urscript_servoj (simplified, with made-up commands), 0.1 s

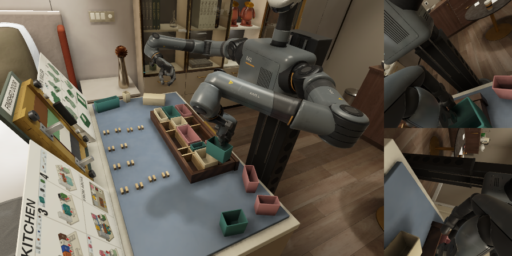R joints -11 74 20 97 136 -110 -159, 385 -403 116, 39 71 -59, -90 44 -6, 15, tips 17 31 124, 25 63 125, 6 63 125, -13 40 66. L joints 63 73 -52 117 131 -103 -98, 401 194 143, -3 0 -100, 95 33 -3, 0, tips 16 -39 123, 24 -53 125, 6 -54 124, -14 -43 56. Torso joints 664. Base. Camera 826 705 632, -41 -72 -56, -89 45 7
right: servoj([-0.1987, 1.2903, 0.3415, 1.6869, 2.3784, -1.9217, -2.7791])
right: rq_move(214)
right: set_thumb([0.017, 0.031, 0.124])
right: set_index([0.025, 0.063, 0.125])
right: set_middle([0.006, 0.063, 0.125])
right: set_ring([-0.013, 0.040, 0.066])
left: servoj([1.0940, 1.2788, -0.9128, 2.0381, 2.2843, -1.8015, -1.7089])
left: rq_move(255)
left: set_thumb([0.016, -0.039, 0.123])
left: set_index([0.024, -0.053, 0.125])
left: set_middle([0.006, -0.054, 0.124])
left: set_ring([-0.014, -0.043, 0.056])
set_torso([0.664])
set_base([0.000, 0.000, 0.0000])

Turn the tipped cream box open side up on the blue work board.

right: servoj([-0.1503, 1.2303, 0.2526, 1.6229, 2.2942, -1.9540, -2.8723])
left: servoj([1.1027, 1.2377, -0.9133, 2.0890, 2.2790, -1.8588, -1.7637])
left: set_thumb([0.018, -0.053, 0.118])
left: set_index([0.023, -0.044, 0.121])
left: set_middle([0.006, -0.047, 0.121])
left: set_ring([-0.013, -0.043, 0.056])
set_base([0.000, 0.000, -0.0004])
